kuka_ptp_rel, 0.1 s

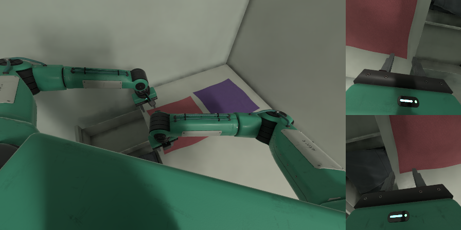R joints 60 2 -97 107 58 -94 68, 341 109 852, 3 -3 -100, 61 -79 4, 50. L joints 72 52 -98 107 72 -69 -83, 527 256 851, 3 -5 -100, -61 79 -6, 51. Torso joints 703. Base. Head 14 57. Camera 124 19 1480, 52 13 -84, 24 -97 0

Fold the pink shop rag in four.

R: PTP_REL {A1 -0.69, A2 0.45, A3 -0.17, A4 -0.72, A5 -0.25, A6 1.07, A7 -0.74}
L: PTP_REL {A1 -0.44, A2 -1.25, A3 -0.33, A4 -1.73, A5 0.12, A6 -0.43, A7 -0.36}
